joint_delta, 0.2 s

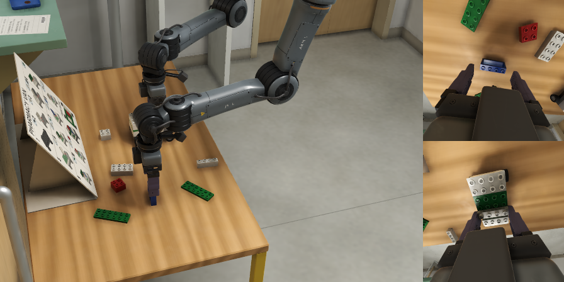R joints 8 -5 -28 83 -17 -93 46, 415 -7 84, -1 0 -100, 0 -100 0, 62. L joints 11 1 3 77 0 -89 -8, 496 273 66, 0 0 -100, -8 -100 0, 84. Torso joints 518. Base. Camera 751 1492 1183, -26 -74 -62, -95 31 3

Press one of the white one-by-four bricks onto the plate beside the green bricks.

R503501498490501509500487 B500500500
